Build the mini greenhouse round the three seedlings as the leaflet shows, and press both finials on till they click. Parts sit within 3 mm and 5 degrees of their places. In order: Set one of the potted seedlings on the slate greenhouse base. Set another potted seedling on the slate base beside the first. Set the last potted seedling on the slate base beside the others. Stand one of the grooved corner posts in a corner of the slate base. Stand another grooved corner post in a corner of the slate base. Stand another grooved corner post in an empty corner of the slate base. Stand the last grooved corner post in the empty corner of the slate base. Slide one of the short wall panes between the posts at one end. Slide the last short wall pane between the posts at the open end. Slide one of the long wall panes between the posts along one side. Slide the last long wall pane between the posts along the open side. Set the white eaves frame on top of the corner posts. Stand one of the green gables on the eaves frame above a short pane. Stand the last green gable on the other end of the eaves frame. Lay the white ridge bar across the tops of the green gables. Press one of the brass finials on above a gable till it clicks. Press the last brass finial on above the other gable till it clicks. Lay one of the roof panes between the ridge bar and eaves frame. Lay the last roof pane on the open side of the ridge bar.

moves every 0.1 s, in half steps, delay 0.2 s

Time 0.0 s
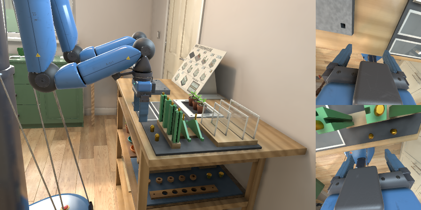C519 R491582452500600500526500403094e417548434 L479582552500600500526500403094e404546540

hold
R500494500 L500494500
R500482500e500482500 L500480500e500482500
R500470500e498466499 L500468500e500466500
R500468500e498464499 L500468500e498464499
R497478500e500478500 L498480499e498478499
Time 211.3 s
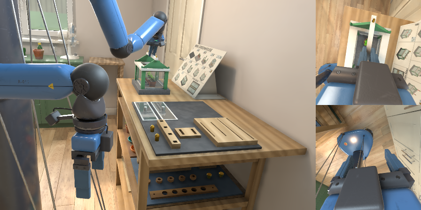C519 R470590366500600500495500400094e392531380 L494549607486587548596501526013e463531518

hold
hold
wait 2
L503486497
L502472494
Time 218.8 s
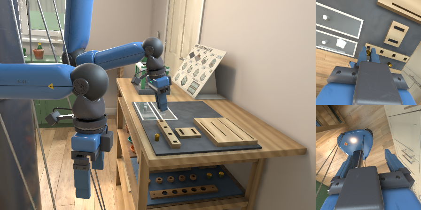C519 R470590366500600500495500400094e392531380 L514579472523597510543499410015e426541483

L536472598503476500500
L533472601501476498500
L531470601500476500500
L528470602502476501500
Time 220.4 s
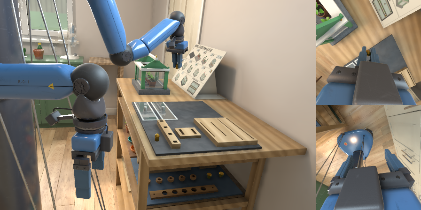C519 R470590366500600500495500400094e392531380 L528553561513597522588499453015e467534505

L456470592502490501500
L452470591500490500500
L448470590501490498500
L446472588503492500500
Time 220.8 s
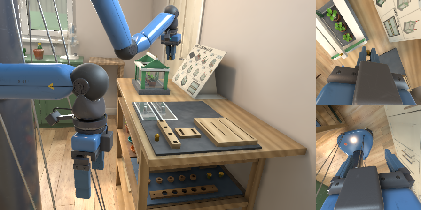C519 R470590366500600500495500400094e392531380 L519546582510597523592500461015e468529517

L445472587502492501500
L443470586500492500500
L442472585500492500500
L442472585502492501500
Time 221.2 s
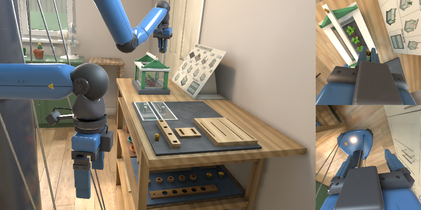C519 R470590366500600500495500400094e392531380 L507540602509597524594500467015e467522530

L443472580502494501500
L448478569500496500500
L457488558501496498500
L470508540
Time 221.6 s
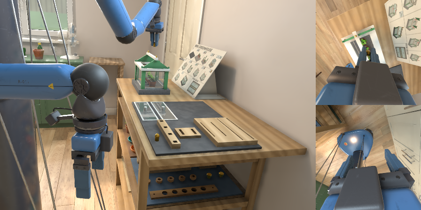C519 R470590366500600500495500400094e392531380 L495534621507597524596500472015e463513542

L482528524502498501500
L491534511
L497528503
L500518500
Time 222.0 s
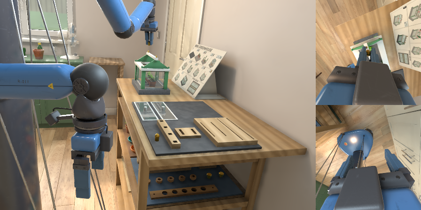C519 R470590366500600500495500400094e392531380 L489538629507597525596500473015e461512544

L501508498
L501502498
L498502499
hold
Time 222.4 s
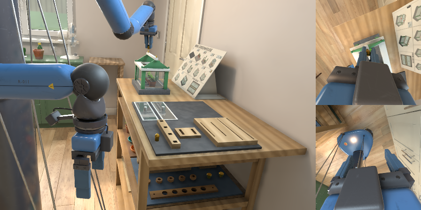C519 R470590366500600500495500400094e392531380 L489541629507597525596500474015e461513544

hold
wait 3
L500500500
L502502501498498499500
L502506501
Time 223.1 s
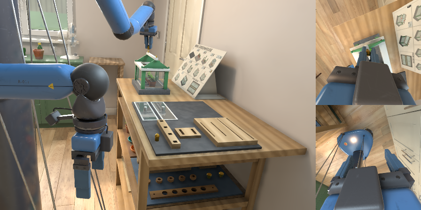C519 R470590366500600500495500400094e392531380 L489541629507597525596500474015e461513543

L499508502498500499500
L498510499
L498510499
L500510500
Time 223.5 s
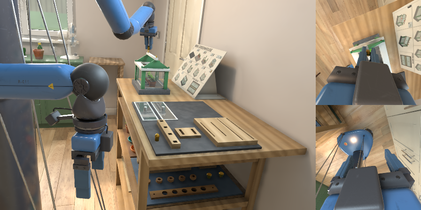C519 R470590366500600500495500400094e392531380 L489543629507597524597499474015e460513544

L500508500
L501508498
L500508500
L500504500
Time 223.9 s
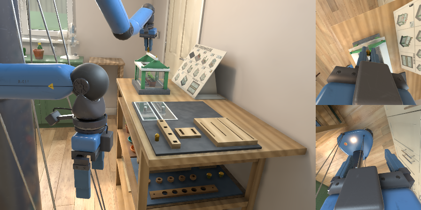C519 R470590366500600500495500400094e392531380 L489545629508597524597499474015e460513543

hold
L500502500
hold
hold
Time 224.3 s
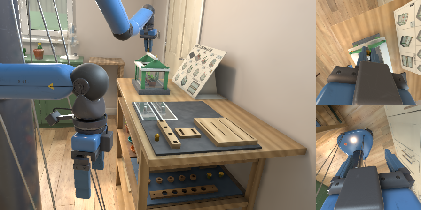C519 R470590366500600500495500400094e392531380 L489546629508597524597499474015e460514543

L500506500
L500510500
L502514501
L502518501
L502520501
hold
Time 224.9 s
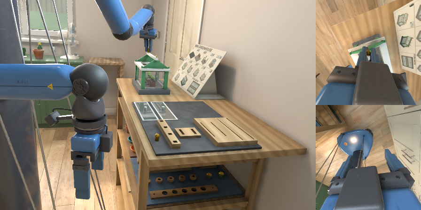C519 R470590366500600500495500400094e392531380 L489546629508597525597499474015e460514543

hold
L500524503
L500526503
hold
hold
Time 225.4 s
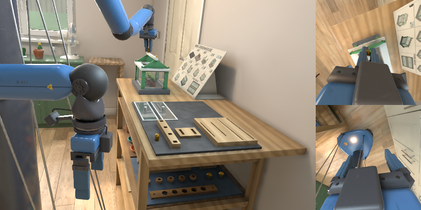C519 R470591366500600500495500400094e392531380 L489546629508596525597499474015e460514543

hold
L502520501
L502514501
L500508500
L501504498
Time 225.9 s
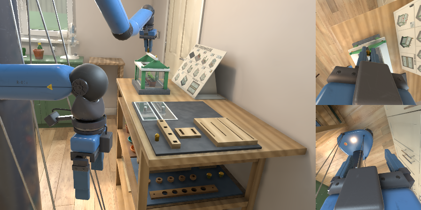C519 R470590366500600500495500400094e392531380 L489546629508597525597499474015e460514543

hold
L501504498500500500515
hold
hold
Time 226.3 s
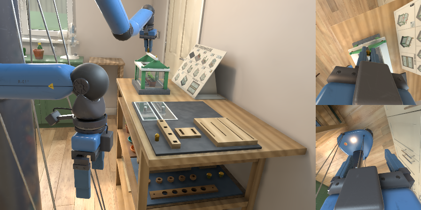C519 R470590366500600500495500400094e392531380 L489546629508597525597499474015e460514543

hold
hold
L499498502
hold
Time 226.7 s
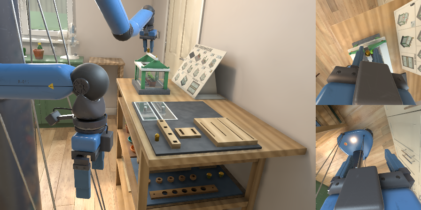C519 R470590366500600500495500400094e392531380 L489547629508597524597499474030e460514543

hold
hold
L501488498
L500474497
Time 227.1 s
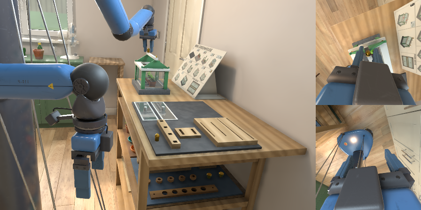C519 R470590366500600500495500400094e392531380 L489547629508597524597499474030e460514543

L498458496
L498450493500500500503
L503450487500504500500
L511458478500508500500
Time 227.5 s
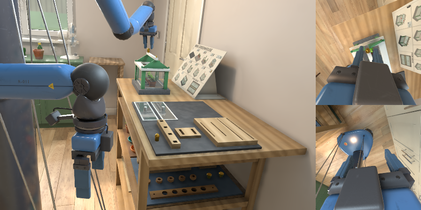C519 R470590366500600500495500400094e392531380 L489538628508597525597499474030e461512544

L520480462501514498500
L528502444503522500500
L536516428504528498500
L543520415504532498500
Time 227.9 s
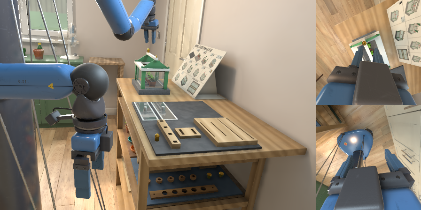C519 R470590366500600500495500400094e392531380 L492534620511596525593499464033e462516540

L544522408504534498500
L545522406505536497500
L542524407504536495500
L542524407504534495500
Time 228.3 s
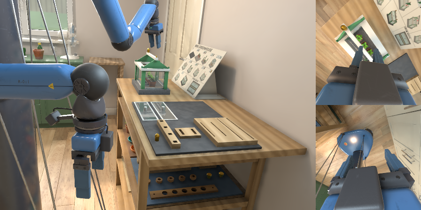C519 R470590366500600500495500400094e392531380 L502538600519595525581499441033e461527526

L541524405504534495500
L539524404503534497500
L539524404503532497500
L538524403502532494500
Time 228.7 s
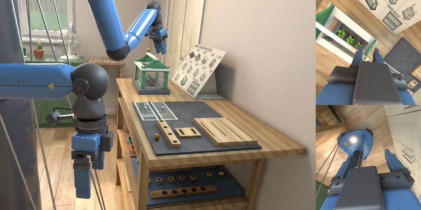C519 R470590366500600500495500400094e392531380 L510543579528593522563500422033e459534511

L533526401502532494500
L531526402501530496500
L528526402501530496500
L526526401501530496500
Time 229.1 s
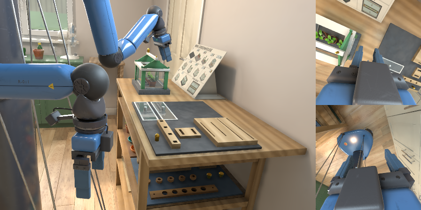C519 R470590366500600500495500400094e392531380 L517549557536592517542500409033e453539497

L522526399501528496500
L518526398501526496500
L512528399500524494500
L506528399500522494500
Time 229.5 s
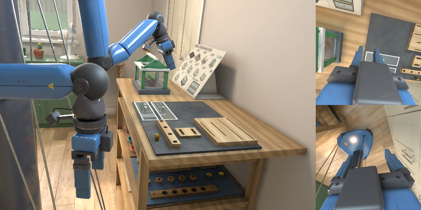C519 R470590366500600500495500400094e392531380 L522555535541591510522500402033e444542485

L502528398500520497500
L499528398500518497500
L495530400500518497500
L492530400500516497500
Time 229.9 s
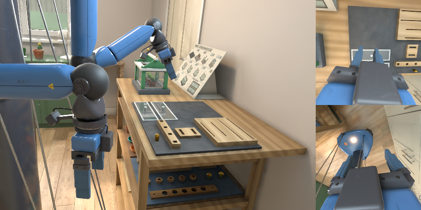C519 R470590366500600500495500400094e392531380 L522561512545589503507500400033e431542476

L492530400498514496500
L489530400498514496500
L487530400498514499500
L485530402498514499500
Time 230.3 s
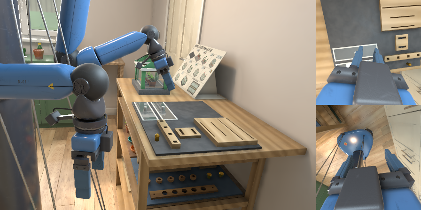C519 R470590366500600500495500400094e392531380 L519568490547588498495501400033e417539476

L484530400498512496500
L484530400497512497500
L482532399498512499500
L481532401498510499500
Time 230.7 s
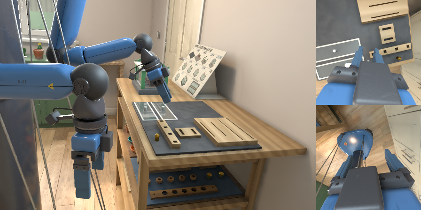C519 R470590366500600500495500400094e392531380 L515574468548587493485500401033e410537485

L480532402498510499500
L481530403498510499500
L483526413498508499500
L485520426498508499500
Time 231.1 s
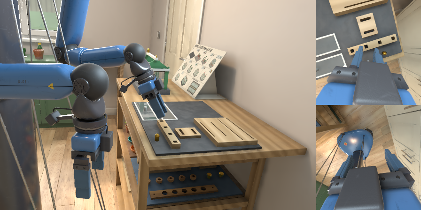C519 R470590366500600500495500400094e392531380 L510581447548587489478501402033e415537496

L490514448
L494510468
L496504483499502502500
L498500496
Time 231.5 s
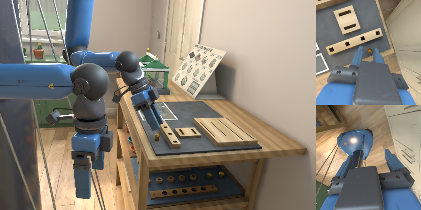C519 R470590366500600500495500400094e392531380 L508585435549586488475500403033e421539497

hold
hold
L500500500
hold
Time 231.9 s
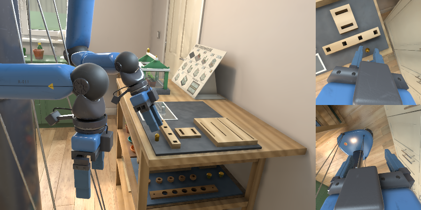C519 R470590366500600500495500400094e392531380 L507585434548587487474500404033e422539497

hold
hold
hold
L499500502
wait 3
L501508498
L503518500
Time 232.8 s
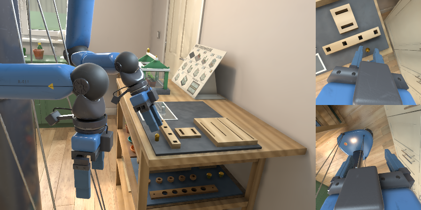C519 R470590366500600500495500400094e392531380 L507585434548587487474500404033e421539497

L506528500
L510534498501498498500
L510528498
L506518500500500500500
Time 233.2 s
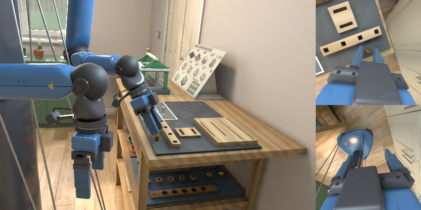C519 R470590366500600500495500400094e392531380 L508590434548587487474500403033e422539496

L503510500
hold
hold
L500498500500500500467
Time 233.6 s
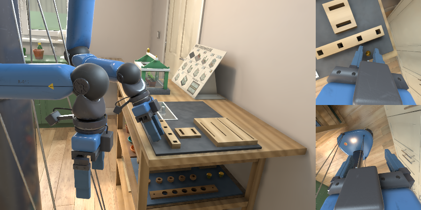C519 R470590366500600500495500400094e392531380 L509594434548587487474500403033e423539496

hold
L500500500
hold
hold
hold
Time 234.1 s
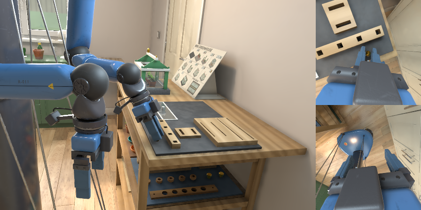C519 R470590366500600500495500400094e392531380 L509594434548587487474500403016e423539496

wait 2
L498488499
L499474502
L502456507
L502444515500496500500
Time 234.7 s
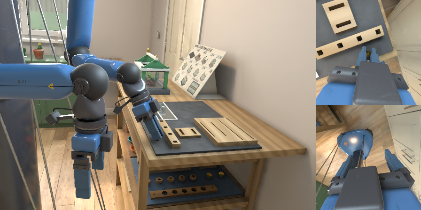C519 R470590366500600500495500400094e392531380 L509592434548587487474500403015e423539496

L504450535500492500500
L506462553500488500500
L509466575500486500500
L510464589501482498500
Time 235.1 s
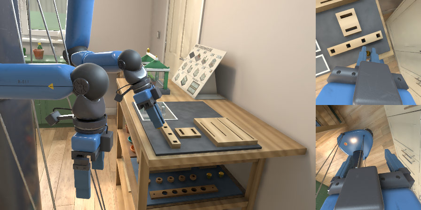C519 R470590366500600500495500400094e392531380 L510581439549587489478500402015e419538496

L509460596501480498500
L509460599500480500500
L508460600500480500500
L508460600503478500500
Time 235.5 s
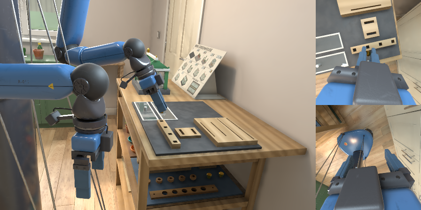C519 R470590366500600500495500400094e392531380 L512573459550587495491500400015e410537491

L508460600503478500500
L508460600500480500500
L505462600500480500500
L502462603503478500500
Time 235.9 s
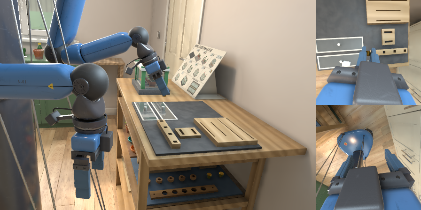C519 R470590366500600500495500400094e392531380 L514564480550587503506500400015e409537480

L501462602503478500500
L498462602502478501500
L495464602500478500500
L492464603500478500500
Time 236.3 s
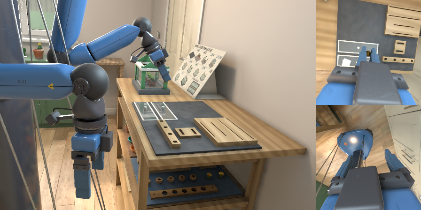C519 R470590366500600500495500400094e392531380 L515556502549587511522500402015e420540473

L490464603502480501500
L487466603502480501500
L484466603502478501500
L482466602500478500500
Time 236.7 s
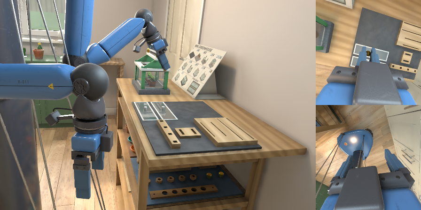C519 R470590366500600500495500400094e392531380 L513548525547587518537500407015e434542476

L482468602500478500500
L480468602502478501500
L478468601502478501500
L478468601500480500500
